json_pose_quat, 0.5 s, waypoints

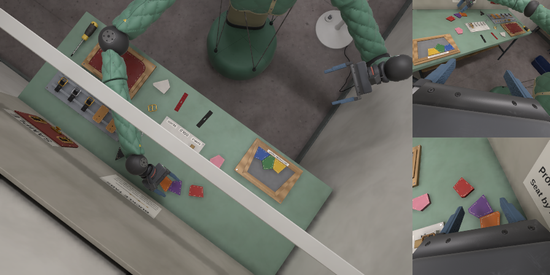R 1056 -316 61, 43 61 -66, 82 -57 0, 81. L 589 262 295, 26 -80 -54, -93 -35 7, 110. Base. Camera 908 -179 1259, -8 0 -100, -12 99 1
{"right": {"position": [1.056, -0.316, 0.061], "rotation": [0.190, -0.809, -0.421, -0.364], "gripper": 0.081}, "left": {"position": [0.589, 0.262, 0.295], "rotation": [0.299, 0.732, -0.483, 0.376], "gripper": 0.110}, "base": [0.000, 0.000, 0.000]}

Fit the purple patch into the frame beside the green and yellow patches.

{"right": {"position": [1.056, -0.293, 0.036], "rotation": [0.223, -0.764, -0.498, -0.345]}, "left": {"position": [0.589, 0.263, 0.295]}}
